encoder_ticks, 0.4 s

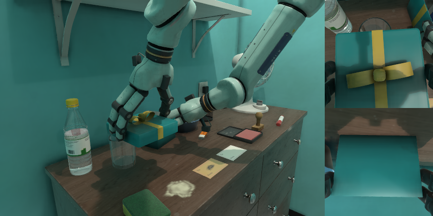R joints -15 54 -12 100 14 -36 -93, 829 -85 80, 85 17 -50, -18 98 4, 125, tips 0 -77 177, 15 70 178, -15 71 179. L joints -18 40 -4 90 -48 44 117, 727 105 157, 37 0 -93, 0 -100 0, 133, tips 0 80 177, 15 -76 178, -15 -76 178. Torso joints 478. Camera 315 438 334, 69 -68 -26, -71 -71 -2
1872,2665,1914,3190,2212,1635,991,125,0,-77,177,15,70,178,-15,71,179,1842,2508,2006,3073,1499,2553,3381,133,0,80,177,15,-76,178,-15,-76,178,478

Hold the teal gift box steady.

1845,2635,1924,3297,2276,1547,993,110,0,-66,179,15,62,179,-15,62,180,1842,2508,2006,3073,1499,2552,3382,118,0,70,179,15,-69,180,-15,-69,180,478
